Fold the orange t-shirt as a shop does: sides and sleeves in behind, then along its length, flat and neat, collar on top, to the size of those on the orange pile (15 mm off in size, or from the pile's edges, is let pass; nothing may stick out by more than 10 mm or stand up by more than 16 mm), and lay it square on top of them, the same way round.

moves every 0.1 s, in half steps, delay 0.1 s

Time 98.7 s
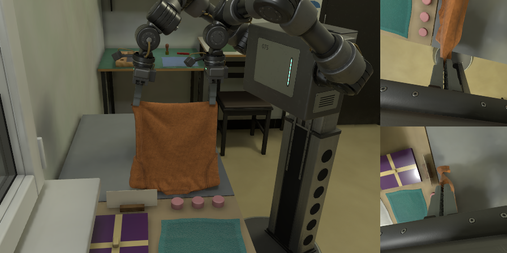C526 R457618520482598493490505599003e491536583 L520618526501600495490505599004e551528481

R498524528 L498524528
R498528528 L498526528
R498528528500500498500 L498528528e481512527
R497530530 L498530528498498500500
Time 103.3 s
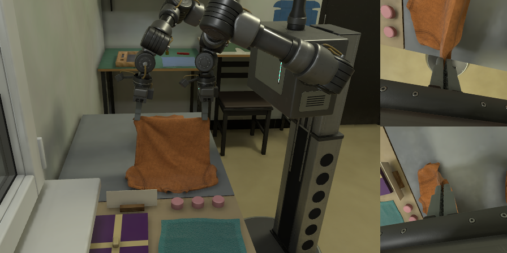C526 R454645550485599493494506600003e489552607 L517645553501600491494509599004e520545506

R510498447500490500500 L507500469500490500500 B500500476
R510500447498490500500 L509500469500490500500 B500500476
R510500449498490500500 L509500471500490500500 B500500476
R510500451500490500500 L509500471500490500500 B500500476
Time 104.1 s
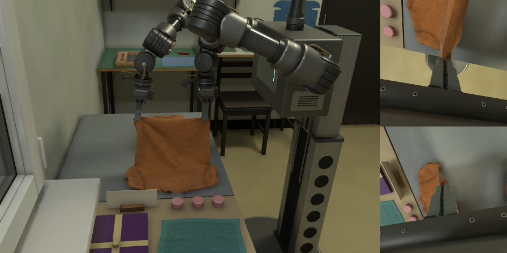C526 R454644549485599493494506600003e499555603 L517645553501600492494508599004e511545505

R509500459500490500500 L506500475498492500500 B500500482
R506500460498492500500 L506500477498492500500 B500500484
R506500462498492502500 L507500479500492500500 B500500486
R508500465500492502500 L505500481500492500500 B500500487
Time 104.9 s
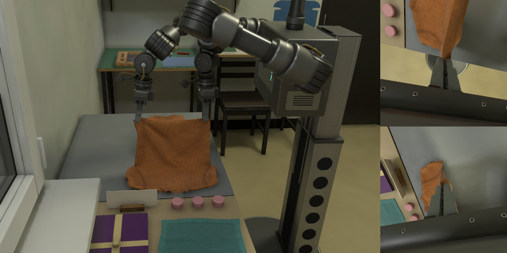C526 R454644546485599492492507599003e505558598 L517645551501600491492509599004e506545505

R504500485500496500500 L504498490 B500500497
R504500486 L503498492500498500500
R502500490500498500500
R501500492 L501500496500498500500
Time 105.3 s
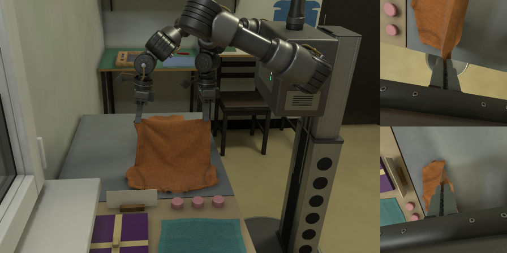C526 R455644544485599492490506599003e507559596 L518645550501600491491509599004e506544504

hold
hold
L502500500
hold
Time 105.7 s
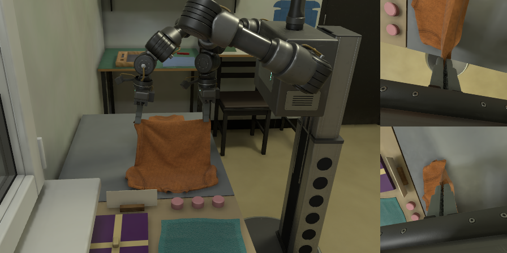C526 R455644543485599492490506599003e507559595 L518645550501600491490509599004e506544504

hold
R499506504 L499506504
R498512510 L498512510
R499520518500500498500e485520518 L499518518
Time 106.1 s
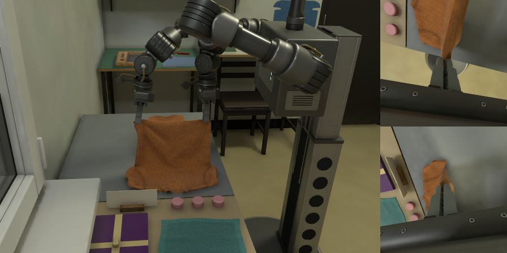C526 R455645544485599492490506599003e507560596 L518645550501600491490509599004e506545504

R499524522 L499524522
R496528526498500498500 L496530526
R496532528498498498500e479526527 L496532528
R497534530501498496500 L498534528
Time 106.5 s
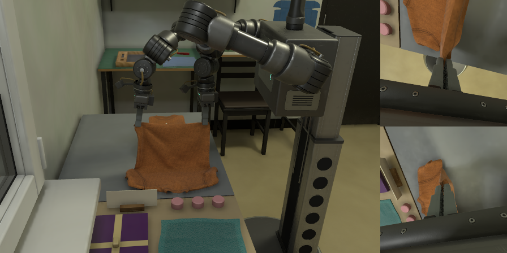C526 R454651549487599492490507599003e502565602 L517652556501600491490509599004e503551511

R499534530 L497532530
R497534530500500498500 L497534530
R497534530500500498500 L497532530
R497532530501500496500 L499534530
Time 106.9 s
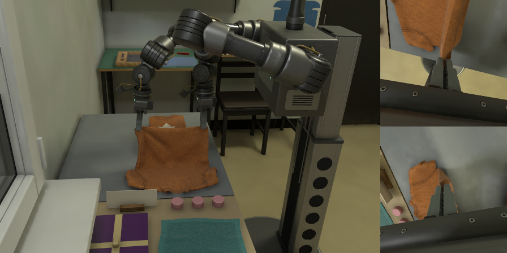C526 R454659556489599492490507599003e499569607 L516659562501600491490509599004e501557518

R498532528 L497532530
R497532530500500498500 L497534530
R497532532501500496500 L497532530
R497534530 L497532530
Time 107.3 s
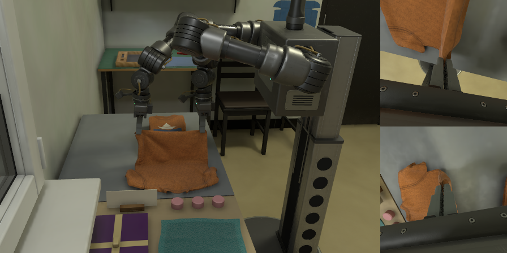C526 R453666562492599493490506599003e497573611 L516666568501600491490509599004e501564525

R497532530500500498500 L497532530502500500500
R497532530501500496500 L497532530
R497532530 L497532530
R497532530503498496500e494530515 L497532530502500502500
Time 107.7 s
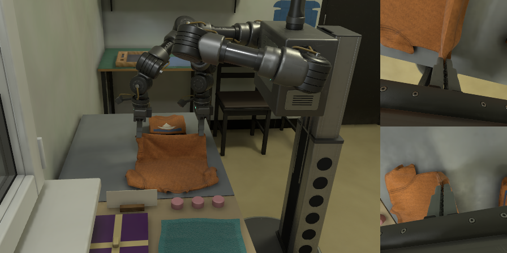C526 R452673568494600493490506599003e496577615 L515673574501600492490508599004e501570531

R497534532 L497534530e504524529
R497532530503500496500 L497532530502500500500e504526527
R497532530 L497532530504500501500e506526527
R498532528503500496500 L499534530
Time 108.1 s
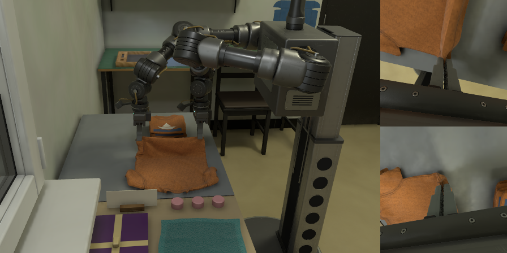C526 R452680575496600495490505599003e495583618 L515680581501600493490507599004e501575537

R497534530503500496500 L497532530504500501500
R498530526501500496500 L498530528e500538512
R498526524501500496500e498528510 L498528524504500501500e500546502
R499522520e497528506 L499522518e498544500
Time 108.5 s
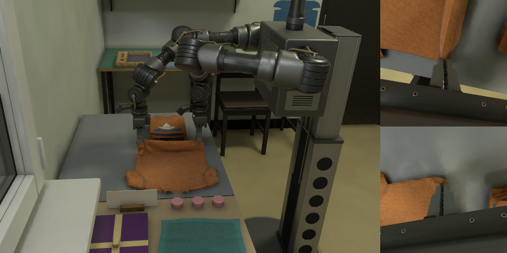C526 R451685580499600496490504599003e494587619 L514686586501600495490505599004e502581540

R498516514502500498500e500520500 L498516512e502534500
R499508506 L499508506
hold
hold
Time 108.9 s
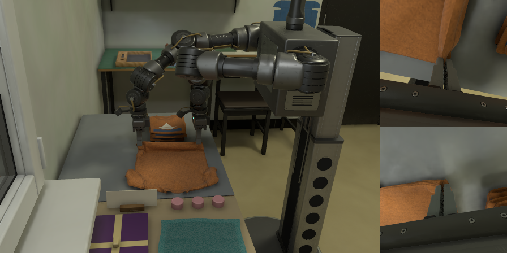C526 R451689582500600497490503599003e495591619 L514689588501600496490504599004e502588540

hold
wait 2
R502504502 L500504502502500500500
R502508502 L499508504
R499512504502498498500 L501512504504500501500
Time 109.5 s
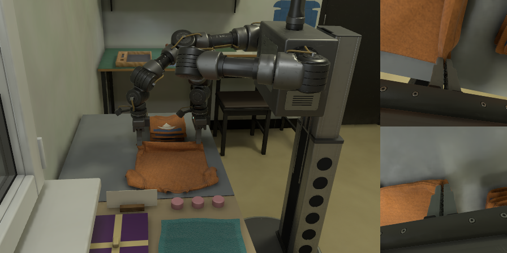C526 R451689582500600497490503599003e495591620 L514689589500600497490503599004e502588540

R499516506504498499500 L501516506506500501500
R501520506 L499520506
R501522504502500500500 L499522506502500500500e501530494
R499522506 L501522506e502534498
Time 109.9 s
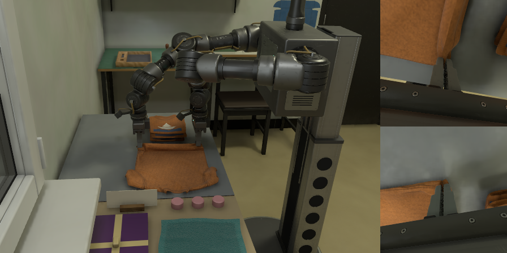C526 R451692583501600499490501599003e495594618 L514692589500600500490500599004e502591539

R499520504e505526495 L499520504e500530498
R500516502 L499514504e502520498
R500510502 L500510502
R500506502
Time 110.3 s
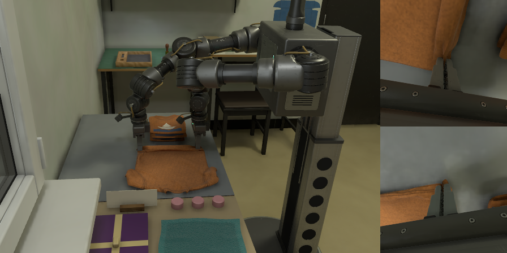C526 R451696584501600499490501599003e496599617 L514696591500600500490500600004e502597539

L500502500
hold
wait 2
R500502500
L500502500
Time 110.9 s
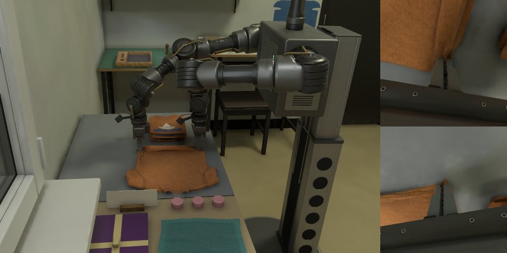C526 R451697584501600499490501599003e496599617 L514697591500600500490500600004e503598539

hold
R500502502500500500511 L499502504500500500510
R501502508 L499500508
R500502512500500500520 L500500512500500500519
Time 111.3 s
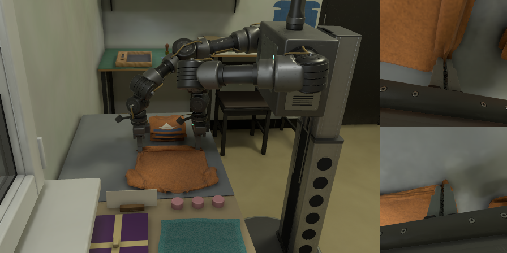C526 R451697585501600499490501599006e496599618 L513697591500600500490500599004e503598540

R498502512 L500500512
R498502510500500500509 L498502510500500500509
R498500510 L498502510
R498500510502500500509 L498500510500500500509
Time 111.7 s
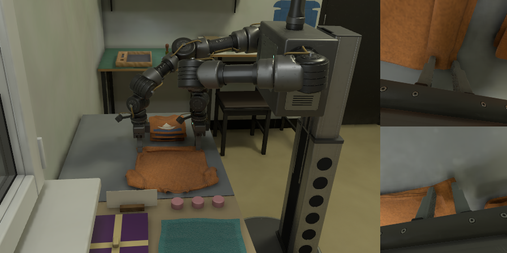C526 R451697587501600499490501599032e495599620 L513697593500600500490500599032e504598542

R498502512 L500500512
R500502510
L499500504
hold
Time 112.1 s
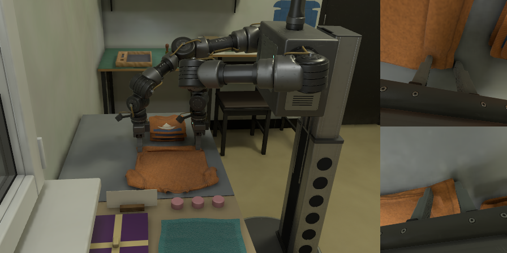C526 R450697589500600500490500599041e495598621 L513697595500600500490500600041e504598543

hold
hold
R500490498 L502490500
R500476498 L502476498
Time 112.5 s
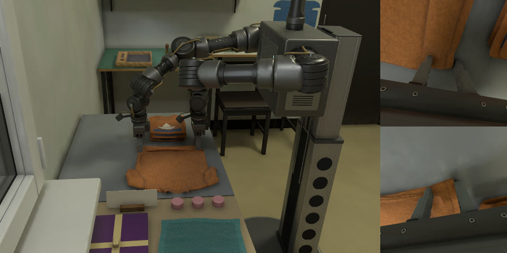C526 R451697589501600500490500599041e495598621 L513696595500600500490500600041e504598543

R500458498 L501460496
R503446496500502502500 L503450492502498500500
R506440499500510502500 L507446481500488498500
R510444500500518500500 L509450467500476498500
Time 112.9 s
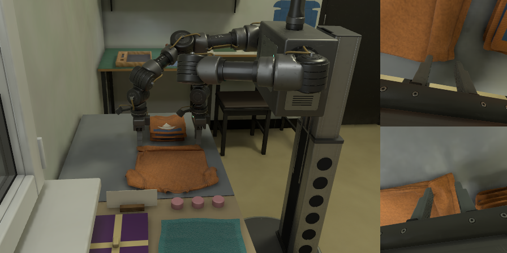C526 R451687589499600500493500600041e493590625 L514687593500600501487499599041e502591540

R512454502500524498500 L511458459500468500500
R512466500500528498500 L511468459500466500500
R514472502500528500500 L511474459500466500500
R514476502500528500500 L510478461500466500500
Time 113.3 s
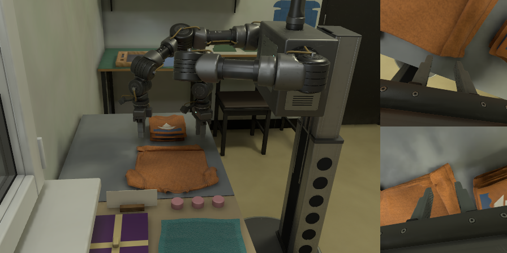C526 R454678589500600500512500599041e493585630 L516679585500600501464499593041e499588531

R516480503500528500500 L510482461498466500500
R516484503500530500500 L511486459498466498500
R520488501500530498500 L511490457500466498500
R524490502500532498500e497490518 L511492457500466498500e496452473
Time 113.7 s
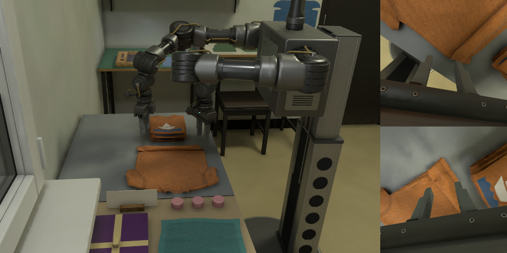C526 R457675589500600500533500595041e492584634 L518676576500600501442499581041e498587523

R528492502500532500500e499482518 L511492455498466498500e498436477
R532492503500534500500e499486520 L511492457499468496500e498460471
R536494504500534500500e498488524 L513494457499468494500
R538496504500534500500e500486522 L511496457499468494500
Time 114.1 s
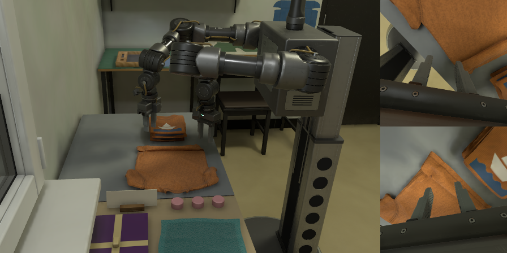C526 R464673590500600500555500584041e492581638 L521675568502600501424502565041e497579517

R542496503500534498500e501492520 L509496457499468494500
R544496505500534498500e500498524 L510496461499468494500
R548496506500534500500e500494524 L510496461499468494500
R550496506500534500500e501486516 L512496461499470494500
